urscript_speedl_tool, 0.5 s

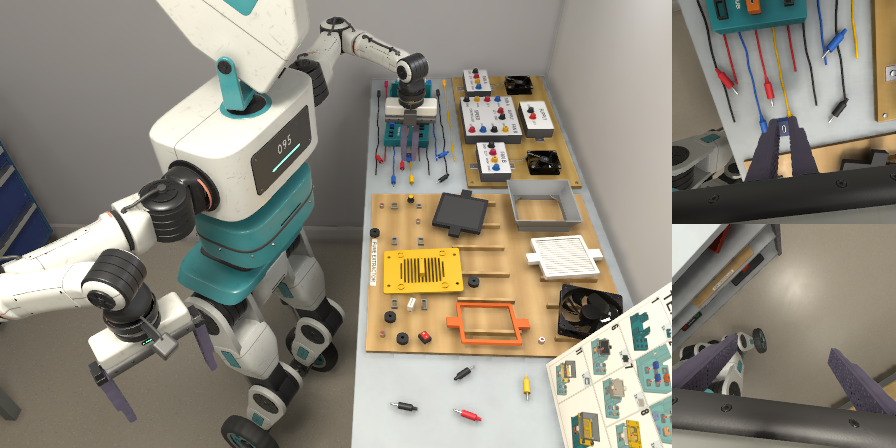R -307 764 446, 0 100 0, -79 0 -61, 128. L 144 915 1215, 0 100 -1, 99 0 -14, 14. Base. Camera 993, -4 69 72, 100 6 0

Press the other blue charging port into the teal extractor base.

speedl(in_tool([0.000, 0.000, 0.000, 0.00, 0.00, 0.00]), a=5) # right
rq_move(0) # right
speedl(in_tool([0.223, -0.069, -0.003, -0.01, 0.00, 0.03]), a=5) # left
rq_move(255) # left
set_base([0.000, 0.000, 0.000])
